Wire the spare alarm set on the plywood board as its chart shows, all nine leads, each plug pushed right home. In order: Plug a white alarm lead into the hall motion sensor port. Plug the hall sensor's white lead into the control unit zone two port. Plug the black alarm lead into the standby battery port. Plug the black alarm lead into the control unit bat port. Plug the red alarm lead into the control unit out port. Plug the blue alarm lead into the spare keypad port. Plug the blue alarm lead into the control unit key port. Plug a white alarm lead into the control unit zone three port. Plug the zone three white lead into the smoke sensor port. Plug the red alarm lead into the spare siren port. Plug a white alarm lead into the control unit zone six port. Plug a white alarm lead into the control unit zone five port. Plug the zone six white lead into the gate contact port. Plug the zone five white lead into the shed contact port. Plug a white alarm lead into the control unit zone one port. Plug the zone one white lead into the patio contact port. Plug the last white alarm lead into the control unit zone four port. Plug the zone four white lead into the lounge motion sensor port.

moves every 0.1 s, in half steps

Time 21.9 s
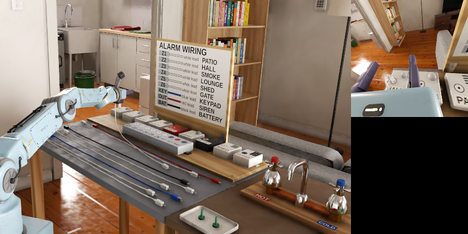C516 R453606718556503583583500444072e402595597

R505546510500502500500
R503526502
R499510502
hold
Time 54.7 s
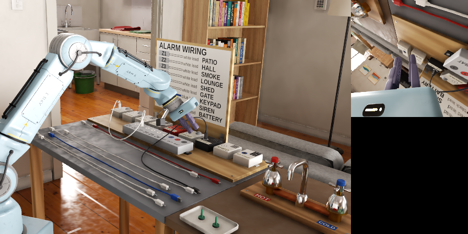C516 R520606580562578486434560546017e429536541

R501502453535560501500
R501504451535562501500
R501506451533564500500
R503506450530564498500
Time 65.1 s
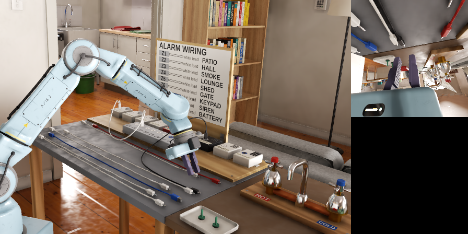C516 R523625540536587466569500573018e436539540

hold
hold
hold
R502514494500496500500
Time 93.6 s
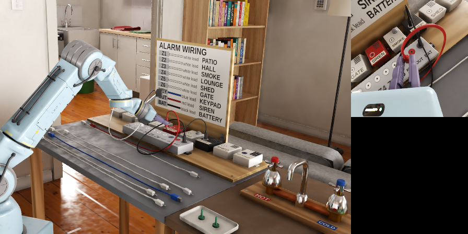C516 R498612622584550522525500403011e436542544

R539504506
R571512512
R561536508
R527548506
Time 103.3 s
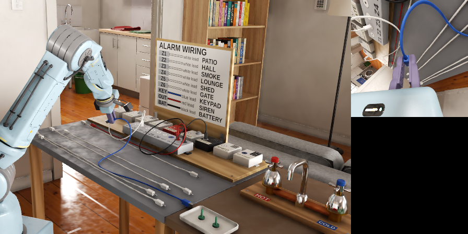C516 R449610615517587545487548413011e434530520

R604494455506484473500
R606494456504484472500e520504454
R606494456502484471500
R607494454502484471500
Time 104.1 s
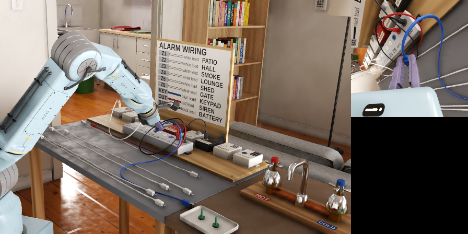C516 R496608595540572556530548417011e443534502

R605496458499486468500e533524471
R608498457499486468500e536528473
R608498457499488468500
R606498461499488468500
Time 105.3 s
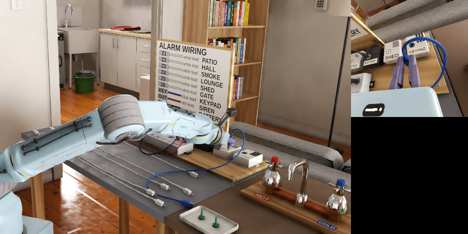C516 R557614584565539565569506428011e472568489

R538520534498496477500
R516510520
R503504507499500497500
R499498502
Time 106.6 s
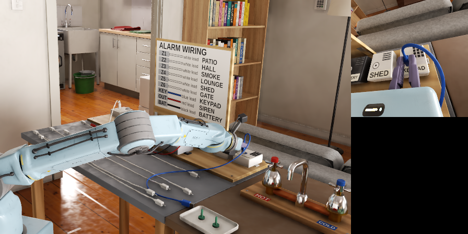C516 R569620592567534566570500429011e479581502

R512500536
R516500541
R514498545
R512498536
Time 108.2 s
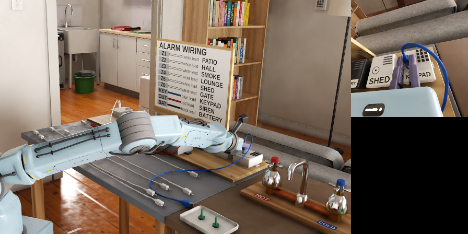C516 R571621596567534566570499428011e479583507

R497514501
R497514501
hold
R497508501
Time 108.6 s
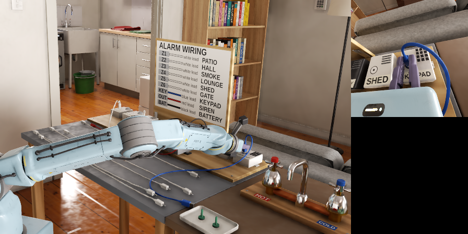C516 R571622596568533566570499428011e480585506

hold
hold
R497516501
R497524501
R497534501
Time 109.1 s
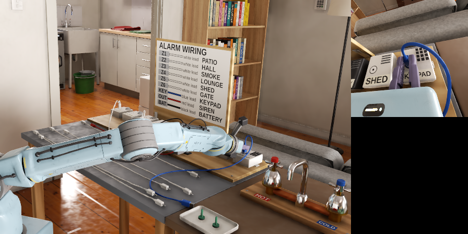C516 R570623596568533566570499429011e481587505

R499540502
hold
hold
R499520502
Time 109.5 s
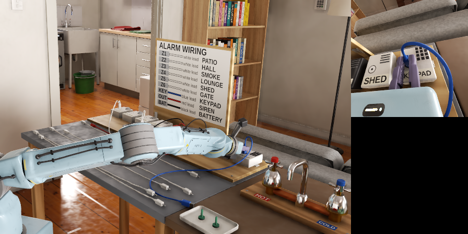C516 R570624596568532566570500428011e482589504

R499508502
R497500501
R497496501
R497494501
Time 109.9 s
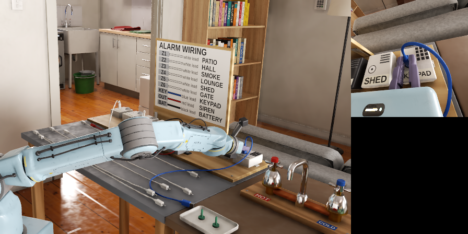C516 R571624596567534566570500429011e480586506

hold
hold
R497504501
R497514501
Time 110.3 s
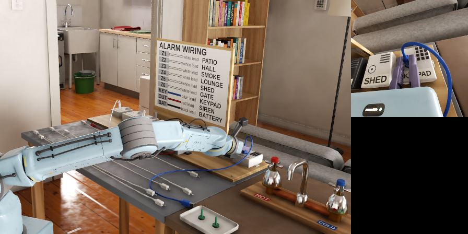C516 R571624596568534566570499428011e480586506

R497526501
R497538501
R499540502
hold
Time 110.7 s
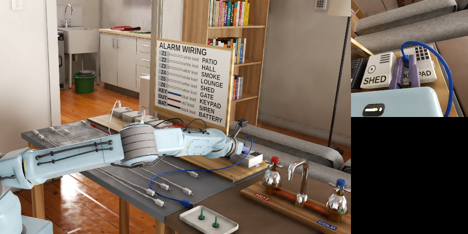C516 R571624596568531566570500428011e482590504

R497528501
R497516501
R497508501
R497502501
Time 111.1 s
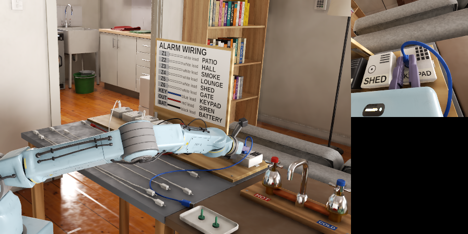C516 R571624596567533566570500429011e481588505

hold
hold
R497502501499500502510
R497502501499500502506
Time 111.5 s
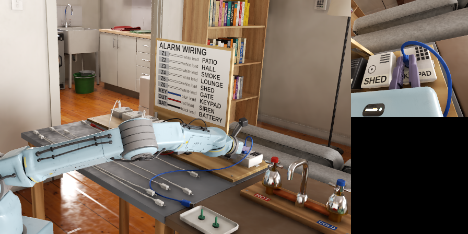C516 R571624596567534566570500428013e481587506

hold
hold
R497500501
R494500494
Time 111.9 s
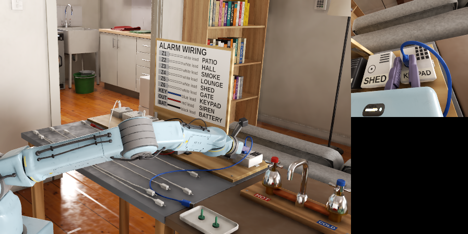C516 R570624596567534565570500428017e480586506

R491496487
R484486480
R477474476
R474460474
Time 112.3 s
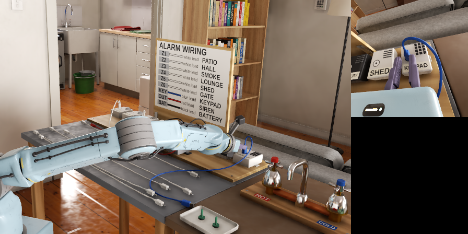C516 R566620591567534566570500429017e480584499

R474446474
R472434470503502507500
R468428465509508515500e460418477
R465446459520518532500e457422478
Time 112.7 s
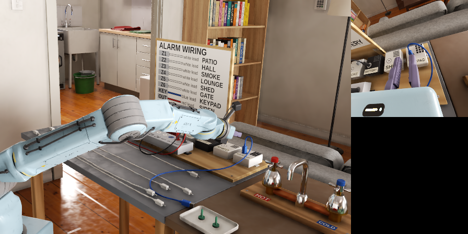C516 R560606584567536564566509426017e473569493

R465470454528528546500e457428482
R467488455532534551500e463446484
R469496456532536551500e472462477
R472502458532538551500
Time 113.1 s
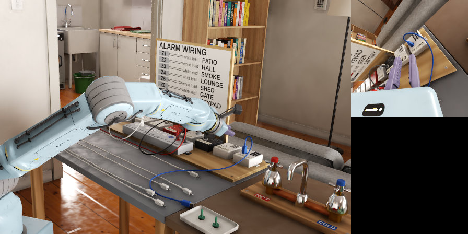C516 R553603574567548557535548419017e466557488

R471502460533540549500
R470506462532542546500
R470506462529544544500
R470504462530546543500e477478483
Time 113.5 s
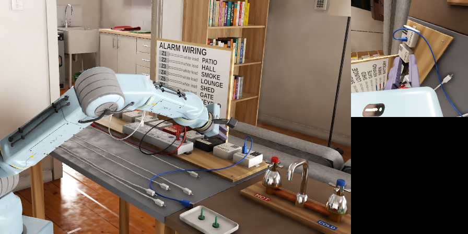C516 R546604566565559548488571430017e460551484

R471502463531548541500e478480486
R473504464530550538500e478478490
R472504466529552537500
R473504464530554535500
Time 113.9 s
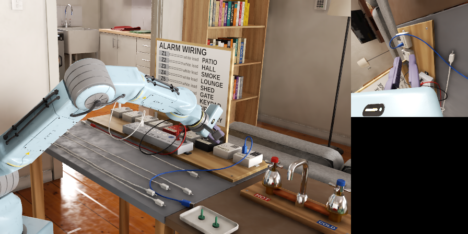C516 R540605558564568537444574461017e455546481

R473504464529554533500
R473502464527556532500
R472502466528558530500
R474502467528558527500e476478504
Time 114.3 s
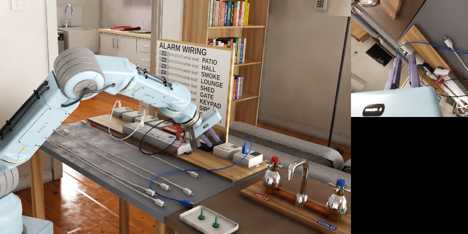C516 R534605550561575526421561506017e449540482

R475504465527560524500e479480503
R477504466527562522500e476480508
R477504466525562521500e475480513
R477504466524562518500e475480513
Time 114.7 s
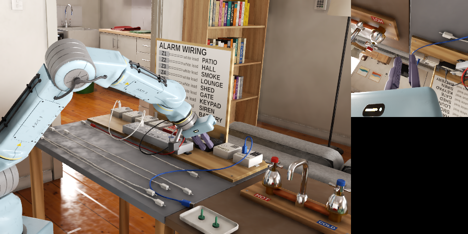C516 R529606542557581514427543553017e444536483

R476504463524564515500e476480511
R476508463525566513500
R476510463523566512500
R476512463521566508500
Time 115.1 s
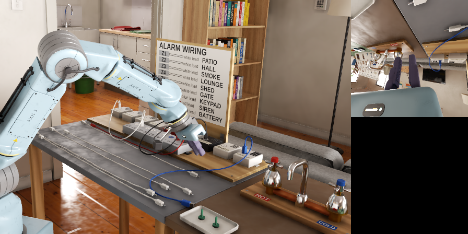C516 R523608534553585501460524589017e439532486

R476514463520566506500
R476522459521566504500e487490509
R474530455521566501500e491494506
R473548452518566497500e496498510
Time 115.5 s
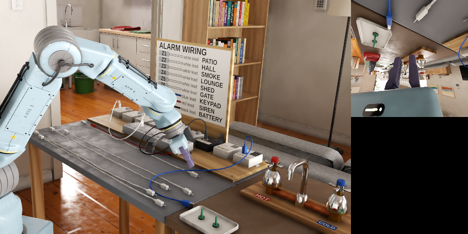C516 R518614525549586488509509599017e435529489

R471560453517564496500e504502512
R476558459512550496500
R482544472508532498500
R491524485503516499500
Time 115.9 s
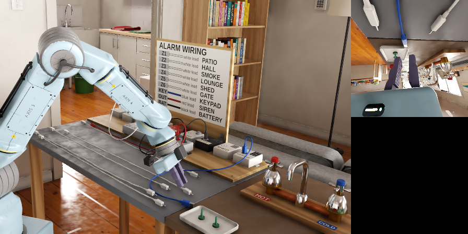C516 R513625517545587480540500592017e436530491

hold
R500502500500500500500
hold
hold
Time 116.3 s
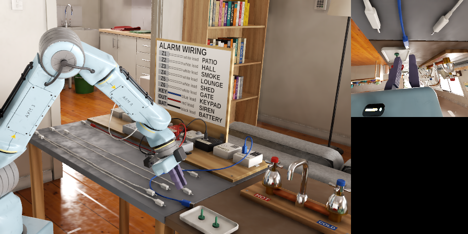C516 R513625517545587479541500591017e437530491

R507512500500506500500
R514524497500512500500
R517536496500512500500
R512540496500512500500
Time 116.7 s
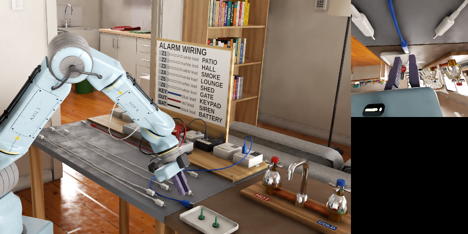C516 R515631516544587476548500588017e441533492

R507538497
R503530499
R501520498
R500514500e509508494
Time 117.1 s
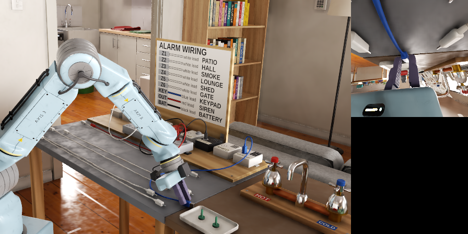C516 R516637516543587475550500587017e446536493

hold
hold
hold
hold
R500500500500500500483
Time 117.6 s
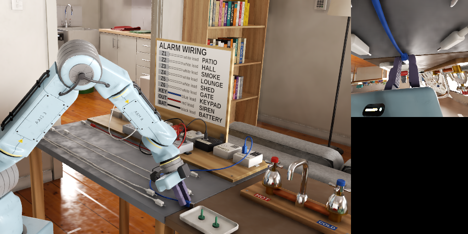C516 R516637516543587475550500587017e447537492

hold
hold
hold
hold
hold
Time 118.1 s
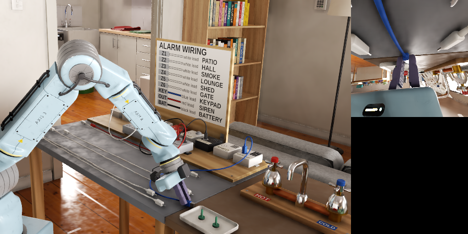C516 R516637516543587475550500587011e447537492

R499478502500494500500
R497458505499486502500
R490446522498470511500
R486446544496454517500
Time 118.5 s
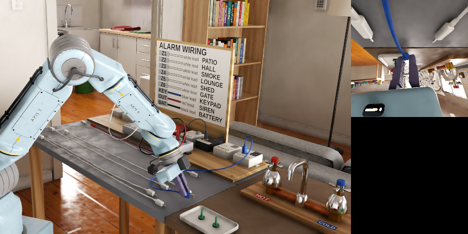C516 R515630518543588480539502592011e442533491

R480450561494442520500e482490479
R478456569495436523500
R477462570496432521500
R474464574497430519500
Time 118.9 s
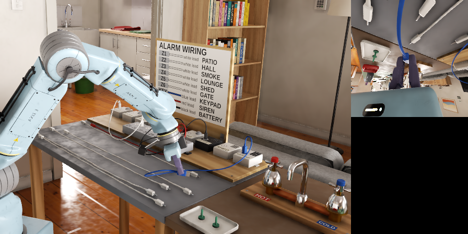C516 R510620532535594495492508599011e439532487

R476466575498430518500e518514483
R477468573499432513500e523518486
R477474570498432511500e525518494
R474476574495430508500e527520506
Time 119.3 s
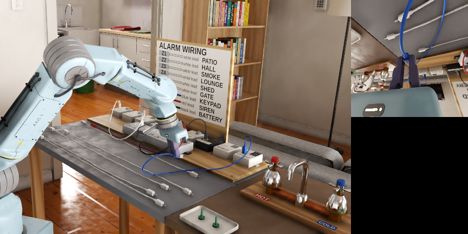C516 R505613548523597509443507582011e443535485

R477478573494428506500
R475480572492428505500
R475484572491430504500
R477488573490432501500
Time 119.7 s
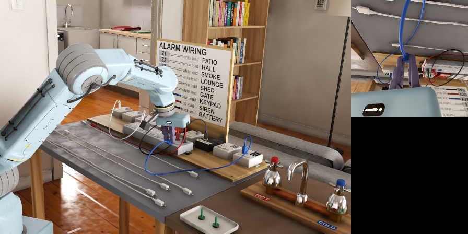C516 R500608564513598513409507540011e450540491

R478490571487432501500e531524548
R478492569486430500500e529526554
R479496570486430500500
R478496569487432499500
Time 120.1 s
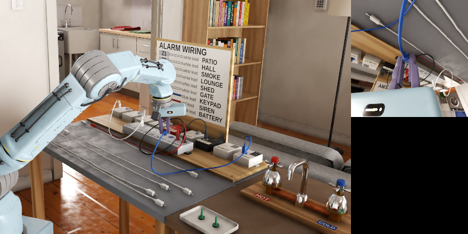C516 R495606580507599508401508488011e455545503

R479498567486432496500
R481496564488430492500
R483498560490430489500e503512552
R483500556491432485500e500510545
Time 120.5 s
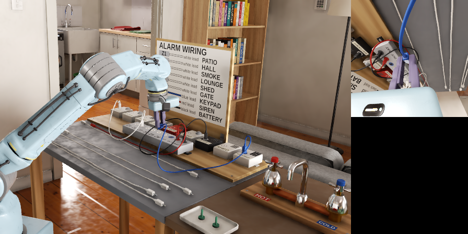C516 R491606594509600503421509439011e456548516

R484500551490434479500e492504542
R483500549487434475500e486498536
R486500544488436471500
R489502540487438468500
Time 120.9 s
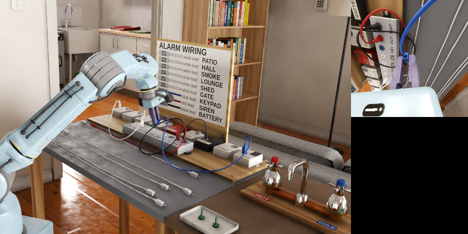C516 R487606604526597503462512408011e454547524

R490504539488440466500
R494504539489440465500
R501506536493442462500e492496505
R506506535496442462500e500498496
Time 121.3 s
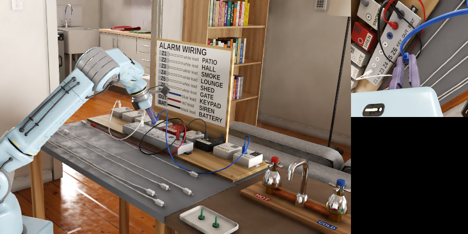C516 R486607613548587512509508401011e451545528

R515510533502442459500e508500484
R523510531510444459500e514504474
R528514527515448458500e521510471
R528512527518452457500e516508475
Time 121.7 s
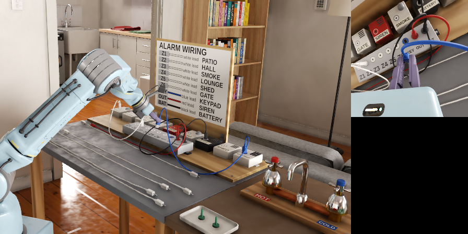C516 R491609620562568539551503414011e453546523

R522512521518458464500e515508481
R515510514516468475500
R507506507510482488500
R503502502
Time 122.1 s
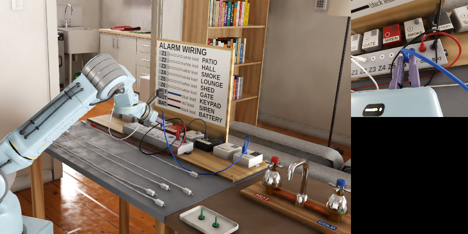C516 R494611623562550561570500429011e457549519

hold
hold
hold
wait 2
R503500499
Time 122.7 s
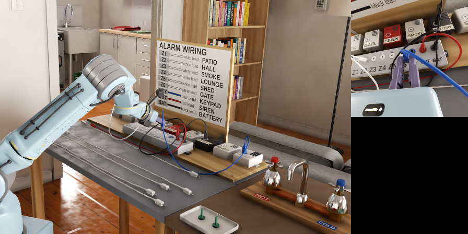C516 R494611623562550561570500429011e457549519

hold
hold
hold
R528504523
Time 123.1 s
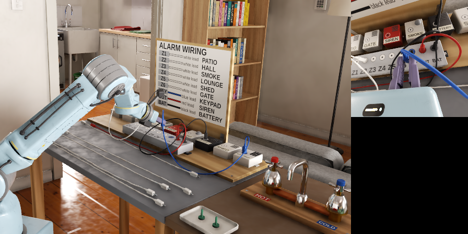C516 R495611624562550561570500429011e457549519

R551512542
R545532538
R521542516501500498500
R508540505
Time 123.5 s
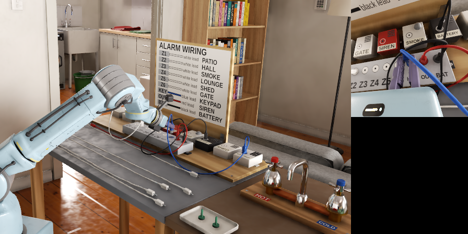C516 R503619630562550561570500429011e461557526

R501528503
R500518500e512516500
R501514498
R501514498
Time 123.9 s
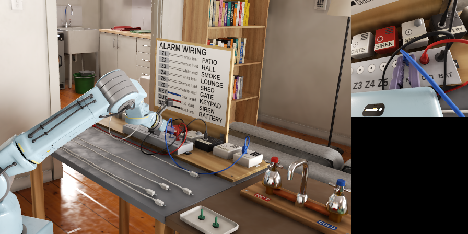C516 R503621630562549561570500429011e464560526

R500518500
R500522500
R500526500
hold
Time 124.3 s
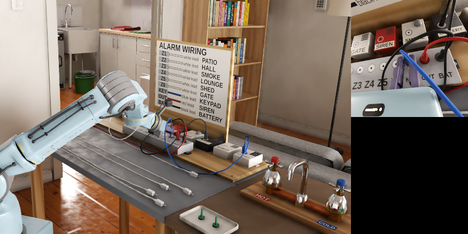C516 R502621630563547562570500429011e464561526

hold
hold
R503516502
R503508502
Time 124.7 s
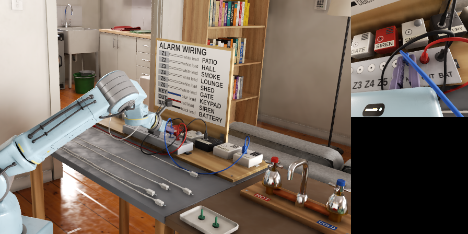C516 R502621630562548562570500429011e464560526

R503500502
R505494503
R503500502
R499510502
